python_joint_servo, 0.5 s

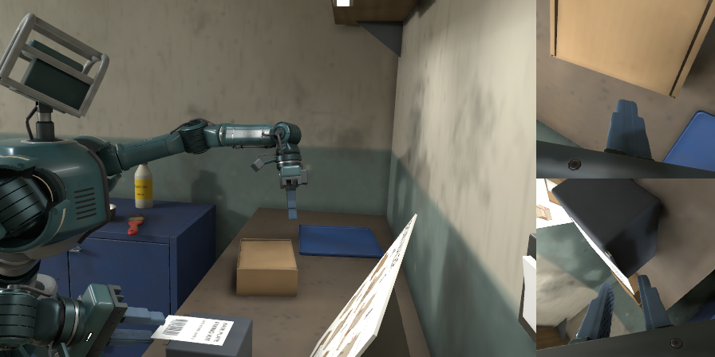R joints 123 135 -118 124 -56 53 -126, 331 -402 984, 75 56 -36, -49 11 -86, 28. L joints 107 14 -101 53 -63 80 36, 606 54 1047, 8 -28 -96, 4 96 -28, 0. Torso joints 359. Base. Camera 461 -1090 1352, 7 98 -18, 100 -7 3
right.servo_j([2.144, 2.350, -2.054, 2.159, -0.986, 0.922, -2.207])
right.gripper.move(0.028)
left.servo_j([1.862, 0.242, -1.765, 0.931, -1.095, 1.402, 0.633])
left.gripper.move(0.000)
torso.move(0.359)
base.move(0.000, 0.000, 0.000)

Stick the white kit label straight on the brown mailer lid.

right.servo_j([2.150, 2.298, -2.098, 2.172, -1.013, 0.851, -2.170])
